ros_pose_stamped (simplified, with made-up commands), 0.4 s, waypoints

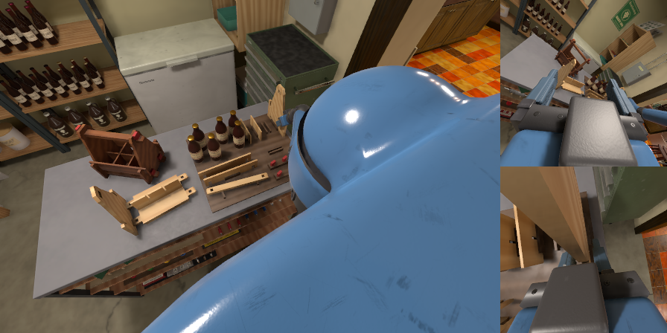R 501 -731 81, 56 -22 -80, -37 -93 0, 34. L 313 343 444, 86 -50 -13, -36 -76 53, 94. Base. Camera 78 -50 878, 37 -39 -84, -72 -69 0
right_pose: {position: {x: 0.5006, y: -0.7311, z: 0.0815}, orientation: {x: 0.931, y: -0.181, z: 0.312, w: 0.059}}
right_gripper: {position: 0.0339}
left_pose: {position: {x: 0.3129, y: 0.3431, z: 0.4436}, orientation: {x: 0.752, y: 0.015, z: 0.563, w: 0.344}}
left_gripper: {position: 0.0940}
base: {forward: 0.0000, left: 0.0000, turn_left: 0.000}

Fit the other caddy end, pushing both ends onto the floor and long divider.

right_pose: {position: {x: 0.5007, y: -0.7311, z: 0.0811}, orientation: {x: 0.931, y: -0.182, z: 0.312, w: 0.060}}
right_gripper: {position: 0.0000}
left_pose: {position: {x: 0.3130, y: 0.3430, z: 0.4436}, orientation: {x: 0.752, y: 0.015, z: 0.563, w: 0.344}}
base: {forward: 0.0000, left: -0.0001, turn_left: 0.000}
